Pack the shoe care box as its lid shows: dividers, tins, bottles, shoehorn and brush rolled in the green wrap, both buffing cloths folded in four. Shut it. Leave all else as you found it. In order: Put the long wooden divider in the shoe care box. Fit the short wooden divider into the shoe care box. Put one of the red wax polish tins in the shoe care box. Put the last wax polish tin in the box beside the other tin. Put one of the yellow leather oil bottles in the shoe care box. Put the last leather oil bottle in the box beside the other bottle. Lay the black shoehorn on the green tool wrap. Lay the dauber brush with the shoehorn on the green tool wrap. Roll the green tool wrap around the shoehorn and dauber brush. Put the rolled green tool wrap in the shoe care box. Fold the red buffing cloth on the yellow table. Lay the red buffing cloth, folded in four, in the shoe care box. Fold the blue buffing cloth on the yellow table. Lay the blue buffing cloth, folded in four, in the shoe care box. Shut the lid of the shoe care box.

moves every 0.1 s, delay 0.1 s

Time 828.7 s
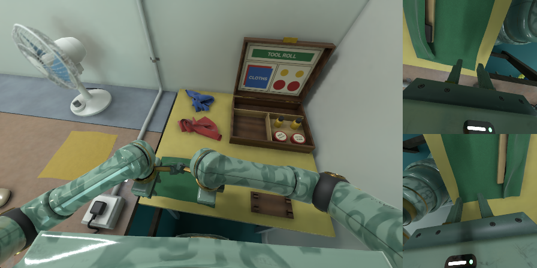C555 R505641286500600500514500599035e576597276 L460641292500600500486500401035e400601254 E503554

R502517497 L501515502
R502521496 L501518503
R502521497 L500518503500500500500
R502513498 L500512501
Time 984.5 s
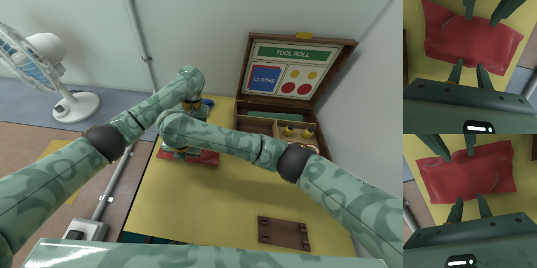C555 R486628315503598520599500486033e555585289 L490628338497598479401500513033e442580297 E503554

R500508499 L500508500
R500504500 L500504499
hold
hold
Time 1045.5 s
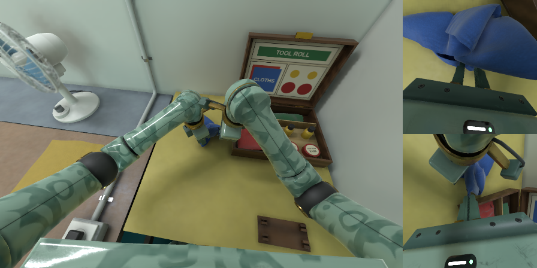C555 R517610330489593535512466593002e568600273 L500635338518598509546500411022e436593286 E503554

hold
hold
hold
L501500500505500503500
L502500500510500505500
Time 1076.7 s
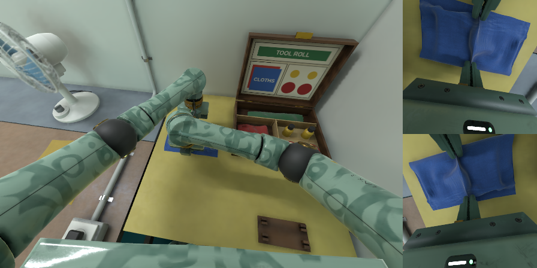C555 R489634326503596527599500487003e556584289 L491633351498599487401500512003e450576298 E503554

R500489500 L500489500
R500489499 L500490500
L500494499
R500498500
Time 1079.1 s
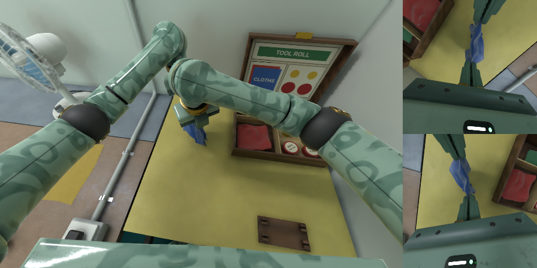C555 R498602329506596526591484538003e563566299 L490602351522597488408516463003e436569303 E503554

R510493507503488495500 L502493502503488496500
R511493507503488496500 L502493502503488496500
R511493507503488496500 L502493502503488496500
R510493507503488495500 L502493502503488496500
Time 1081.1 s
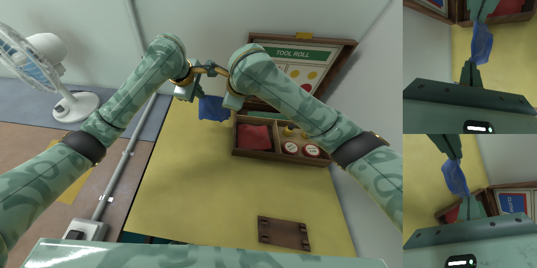C555 R521592350495583555525447581003e583575291 L499592357534584543475552418003e430582295 E503554

R509498508504491498500 L506497502504491498500
R505498505503494499500 L503498501503494498500
R502499503502497499500 L501499500502497499500
R501499501
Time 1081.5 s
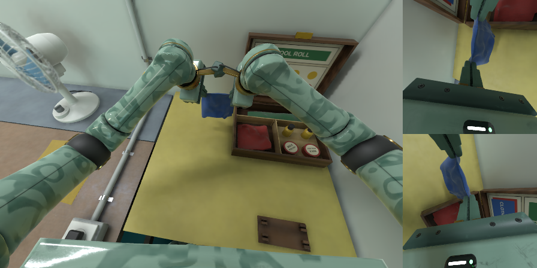C555 R525591354489580558514443581002e588576289 L501592358530580551485557419003e433584294 E503554

hold
R500499499
hold
R500499499500499500500
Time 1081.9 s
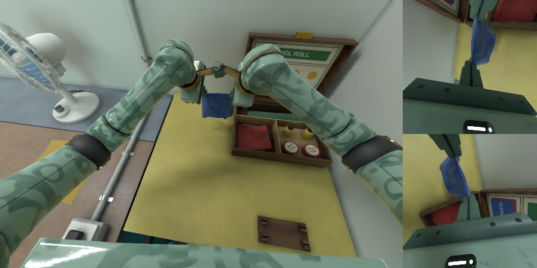C555 R525591354490580559513443581002e589576289 L501592358530580552486557419003e433584294 E503554

hold
hold
hold
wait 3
R499500500e490514496
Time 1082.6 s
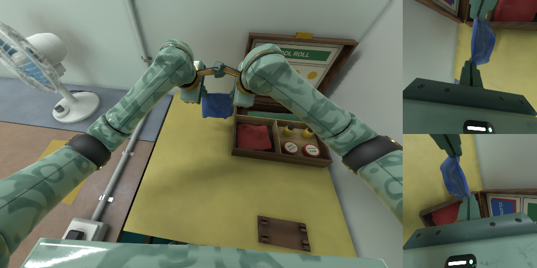C555 R525591354489580559513443581002e589576289 L501592358530580552486557419003e433584294 E503554

Re477529490
Re468535486
Re462534485
R501500499e458530484
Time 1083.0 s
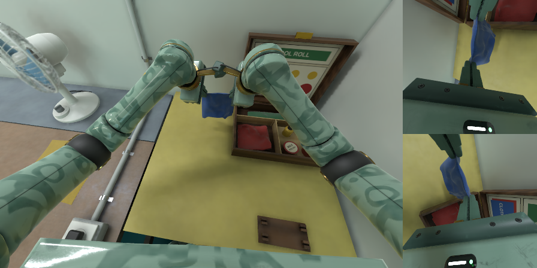C555 R524591354488580558513443581002e581585286 L501592358530580552486557419003e433584294 E503554

Re456526484
Re454520484
R500500499e453516484
R500500499e458510486
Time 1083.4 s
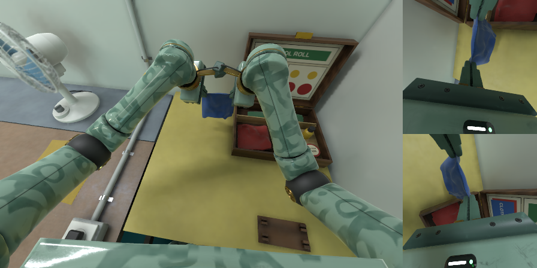C555 R525591354488580558513443581002e563596279 L501592358530580552486557419003e433584294 E503554

Re474505492
hold
hold
hold
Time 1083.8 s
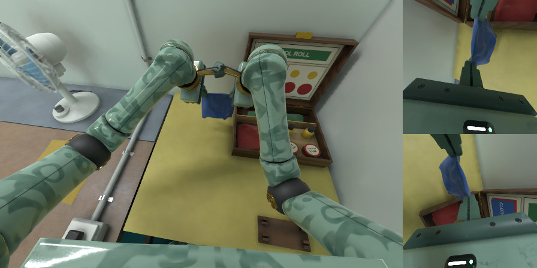C555 R525591354489580559513443581002e552598275 L501592358530580552486557419003e433584294 E503554

hold
R506499501 L506499501500499500500
R513499503 L512499503
R520499505 L519499505501499500500
R523499506501499500500 L522498505501498500500
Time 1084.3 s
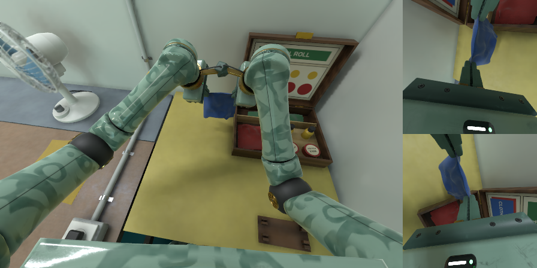C555 R527591354489580559513442581002e553598275 L504592358530580551486557419003e435583294 E503554

R524499506 L523498505501498500500
R524498506501499500500 L523498505501498500500
R524498506 L523498506
R524499506501499500500 L523498506501499499500
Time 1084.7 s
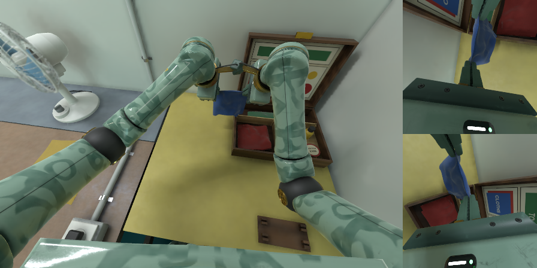C555 R537591357488580559512442580002e560598276 L513591361528580553488558419003e444580296 E503554

R524499505 L523499505502499499500
R524500505 L522500504
R523500504 L522500504
R523500504 L521500505
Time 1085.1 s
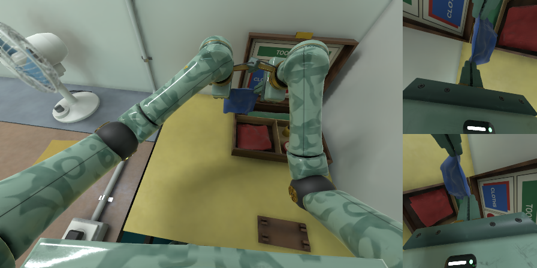C555 R547591360487579560511441580002e566597277 L523591364528579554489559420003e452577298 E503554

R523500504501500500500 L522500505
R523500504 L522500505501499500500
R523501503501500499500 L522500504
R523500504 L521500504501500500500
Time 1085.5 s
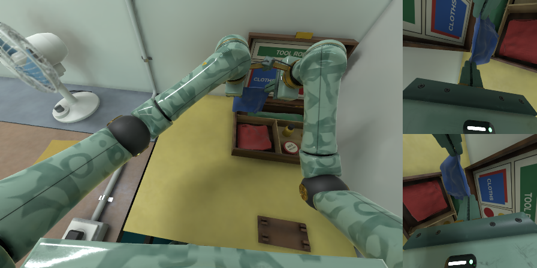C555 R557591362487579560511441580002e573597276 L533591366528579554490559420003e460572298 E503554

R522501504 L520500504
R519502503 L518502504501500500500
R513505501 L511506502
R507508500 L505508501
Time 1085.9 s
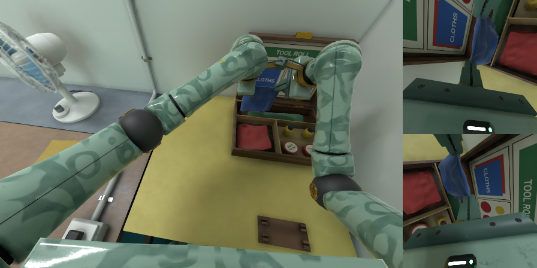C555 R566592364487578561511440579002e578596276 L542592368528579555489559420003e469567298 E503554

R502511500 L501511500
R500512499e497505495 L499512500
R500512499499500500500 L498512499499500500500
R500512498 L498512498
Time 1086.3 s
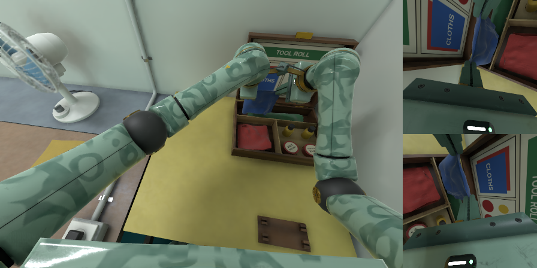C555 R568597364487578561511440579002e579597274 L544597368528578555489560421003e470568297 E503554

R500511496499501500500 L498512496499500500500
R499510492499501500500 L498510493498500500500
R498508489498500500500 L498508489
R498507486497500500500 L497508486497499501500
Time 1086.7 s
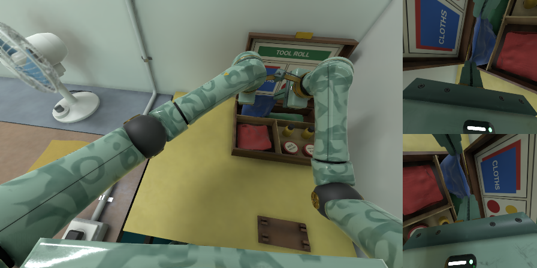C555 R567602363487579559512442580002e579599271 L543601367528580554489558419003e469570296 E503554

R498507485497500500500 L497508485497499501500
R498507484497500500500 L497507485497500501500
R498507484497500500500 L497507485497500501500
R498508484497500500500 L497508484497500501500
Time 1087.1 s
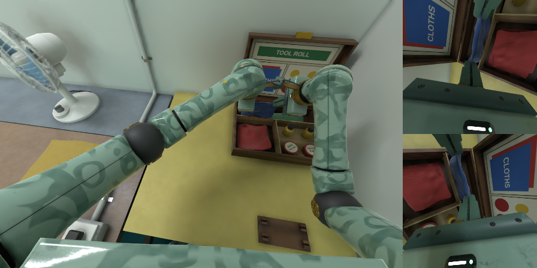C555 R566605357487582556512445583002e579602267 L543605361528582551489555417003e468575294 E503554

R498509485496500501500 L497509484497500500500
R498510485496500501500 L497511484496500500500
R498511485496500500500 L497511485495500501500
R498512484496500500500e496506490 L497512484495500501500
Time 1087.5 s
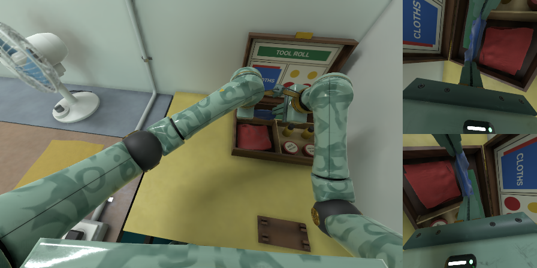C555 R566609351486584552512449585002e578604263 L542609354528584547489551415003e466579292 E503554

R498511484496500501500e495505490 L498511484496500501500
R498511484495500501500 L498511485496500501500
R498511485495500500500 L498510486496500501500
R498511487495499500500 L498511486495500501500
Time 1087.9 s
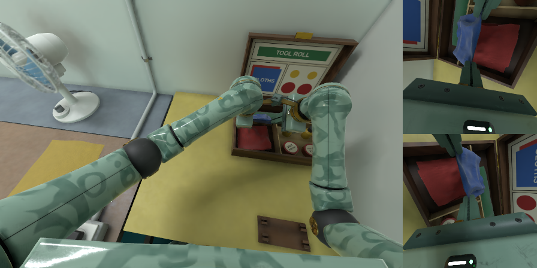C555 R565614344485587547513455588002e577607259 L541614348527587541488545412003e465583290 E503554

R498511487495500500500 L497511487495500501500
R498511487495500501500 L498511487495500501500
R498510488495500501500 L498510487495500501500
R498510488495500501500 L498509488495500501500
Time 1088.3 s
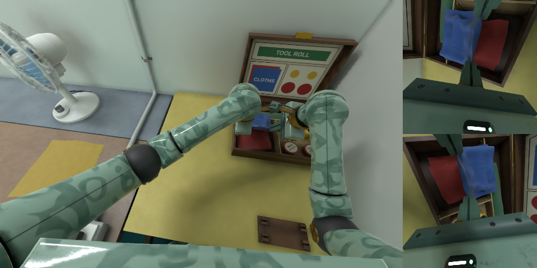C555 R564619338485590541513461591002e577608255 L540619342526590535488539409003e465586287 E503554

R498510489494500500500 L498510489494499501500
R499509490494500500500 L498509489494499501500
R499509490494500501500 L498508490495500501500
R499508490495500501500 L499508490495500501500
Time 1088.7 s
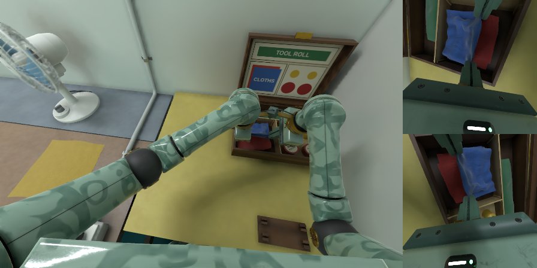C555 R563623334484593533513468594002e577609254 L539623338524593528488531406003e465588286 E503554

R498507491495500501500e496502499 L498508491494500501500
R499507492494500501500 L498507492494500501500
R499506494495500501500 L498505494495500500500
R500504495497499500500 L499503495497500500500
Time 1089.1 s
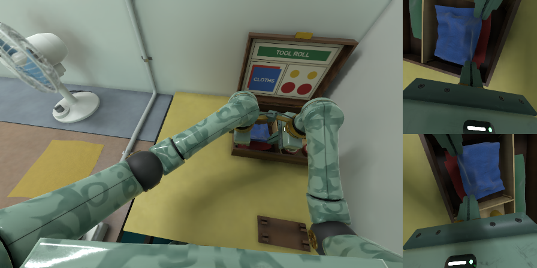C555 R563627330483595526514476596002e576610253 L539627334523595520488523404003e466589284 E503554

L500502497
hold
hold
hold
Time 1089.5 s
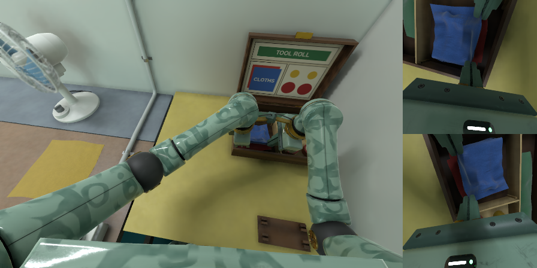C555 R563628329482596523513479597002e576610253 L539628332523596518488521403003e466589284 E503554

R500501498499500500500 L499501498499500501500
R500503497 L500503497
R501505497498500500500 L500504496
R501504497 L500504496499500500500
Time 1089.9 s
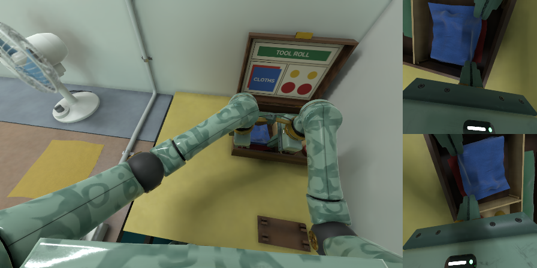C555 R563629328482596522513480597002e576610252 L539629332523596517487520403003e466589284 E503554

R500502498
L500501499
hold
hold
R500499500500500501510 L499499499500500500510
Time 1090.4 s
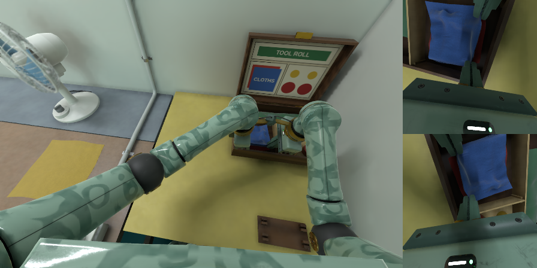C555 R563630328482596521513481597002e576610252 L539630331523596516487519403003e466589283 E503554

R500499500500500501506 L499499499500500500506
L500500500
hold
R500500500500500499508 L500499500500500500508
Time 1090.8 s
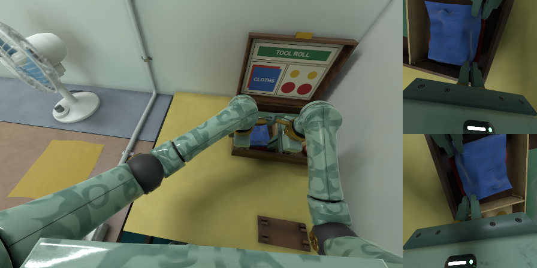C555 R563630328481596521513481597007e576610252 L539630331523596516487519403007e466589283 E503554

L500499499
R500500499500500500500
hold
R500498500 L500499500
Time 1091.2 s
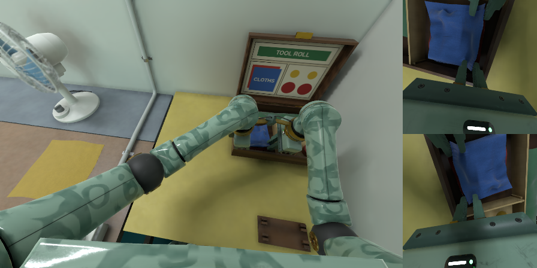C555 R563630328482596521513481597015e576610252 L539630331523596516487519403015e466589283 E503554

R500494501 L500495500
R500491501e508496505 L500491501
R500489501e513495505 L500488501
R500489501e514494506 L500488501
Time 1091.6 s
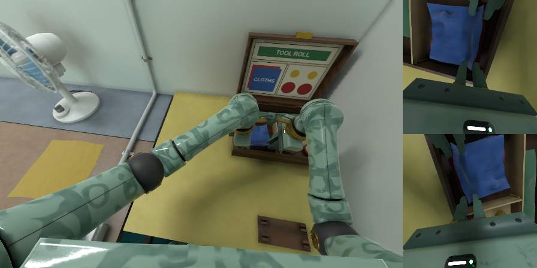C555 R563628328482596521513481597015e578609253 L539628331523596516487519403015e466589284 E503554

R500489501e514493506 L501488502
R500489501e514493506 L501489502
hold
R500497500 L500498499
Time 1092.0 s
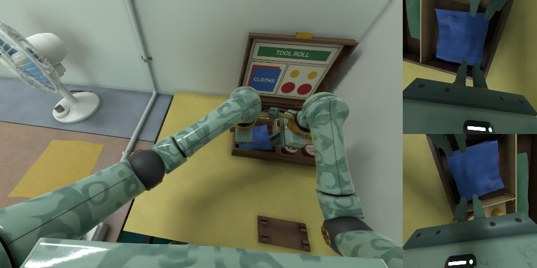C555 R563623329482596521513481597015e583607255 L539623332523596516487519403015e467587285 E503554

R500499500
hold
L499499500
R500496500e513492500 L499496500e499495501
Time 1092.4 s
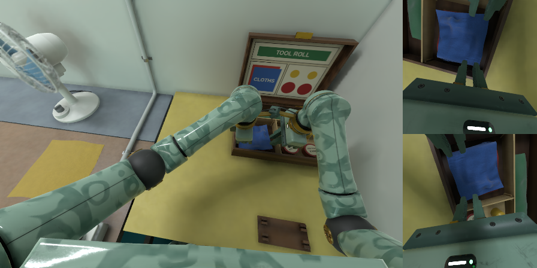C555 R563623329482596521513481597015e584606256 L539623332523596516487519403015e467587285 E503554

R500490500e527480499 L500491500e500489500
R500484499e531470499 L501484499e501482498
R500479499e529464499 L500479499e501477497
R500474499e527460501 L499475500e501474496
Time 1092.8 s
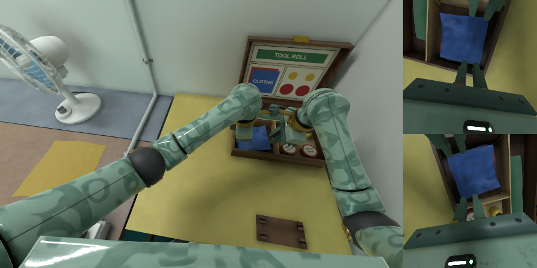C555 R563622330482596521513481597015e593603257 L539622334523596516487519403015e467587287 E503554

R500472499e524459501 L499473500501500500500e502474497
R500500500 L500500500500500500500e500501500
hold
hold
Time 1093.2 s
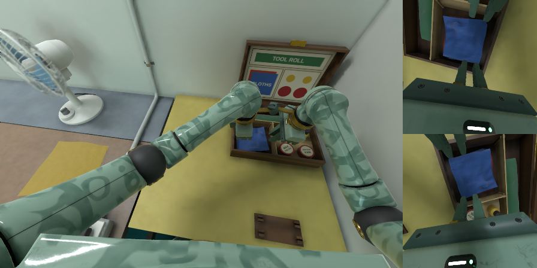C555 R563622332482596521513481597015e598599259 L539621335523596516487519403015e468586287 E503554

hold
hold
hold
Re491506499
Re478513498
